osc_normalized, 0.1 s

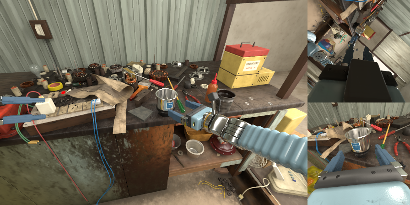R 473 -203 82, 88 45 -18, 46 -89 1, 94. L 384 227 206, 43 -83 -36, 54 -8 83, 32. Camera 58 -16 417, 81 -15 -57, -18 -98 0

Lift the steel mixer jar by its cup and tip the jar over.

[0.000, 0.002, -0.001, 0.000, 0.000, 0.000, -1.00, 0.004, -0.002, 0.000, -0.002, -0.010, -0.002, 0.32]
